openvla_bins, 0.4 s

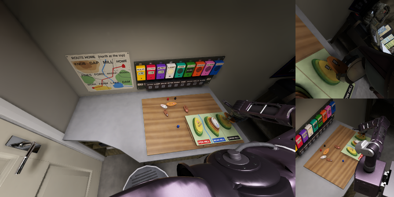R 543 126 640, 0 64 77, 95 -25 21, 30, tips 12 17 104, 17 60 106, 3 60 105, -11 55 102, -23 56 92. Base. Head -17 50. Camera 682, 0 -64 -77

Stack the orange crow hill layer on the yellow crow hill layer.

128 129 130 128 128 128 47 128 128 128 128 128 128 128 128 128 128 128 128 128 128 128 128 128 128 128 128
